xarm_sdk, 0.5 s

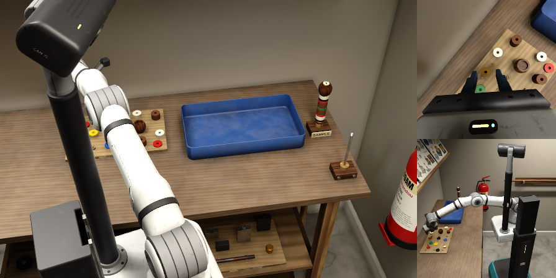R 65 787 99, 42 23 -88, 50 -87 1, 42. Base. Camera -71 -582 1138, 25 69 -68, 93 -36 -2
arm.set_servo_cartesian([65.0, 787.2, 99.0, 179.3, -28.8, 30.0])
arm.set_gripper_position(325)
base.move(0.0, 0.0, 0.0)

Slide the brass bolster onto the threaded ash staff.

arm.set_servo_cartesian([63.2, 793.8, 76.7, 180.0, -29.1, 30.4])
base.move(0.2, 0.0, 0.0)
